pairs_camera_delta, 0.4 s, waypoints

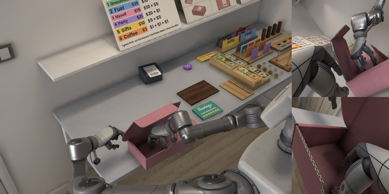R 57 246 1557, 3 77 63, -92 -22 31, 23, tips 14 22 135, 16 75 135, 7 47 80, -11 44 71. L -118 205 1459, 43 37 82, -57 82 -8, 18, tips 15 -26 134, 16 -74 135, 7 -47 81, -11 -44 71. Base. Camera 1198, -3 -77 -63

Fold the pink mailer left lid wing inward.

R: position x=+5 y=+13 z=+10 rotation rx=-0.2 ry=+0.4 rz=-0.3 grip=+19 thumb thumb_x=-2 thumb_y=-12 thumb_z=+1 index index_x=-1 index_y=+13 index_z=+1 middle middle_x=+0 middle_y=+0 middle_z=+0 ring ring_x=+0 ring_y=+0 ring_z=+0 | L: position x=+47 y=-12 z=+2 rotation rx=+0.2 ry=-7.4 rz=-6.7 grip=+1 thumb thumb_x=+0 thumb_y=+0 thumb_z=+0 index index_x=-1 index_y=-2 index_z=+0 middle middle_x=+0 middle_y=+0 middle_z=+0 ring ring_x=+0 ring_y=+0 ring_z=+0 | base forward=+0 left=+0 turn_left=+0.0
